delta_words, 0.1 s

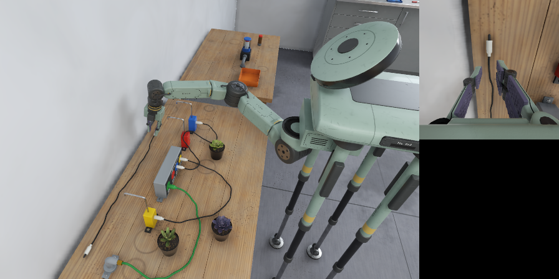R -257 909 1047, -16 98 7, 96 17 -23, 28. Base. Camera 975, 2 68 73, 100 -2 0

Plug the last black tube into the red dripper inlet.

R left 1 down 13 away 15 tipnear 2 tipright 4 B500500500
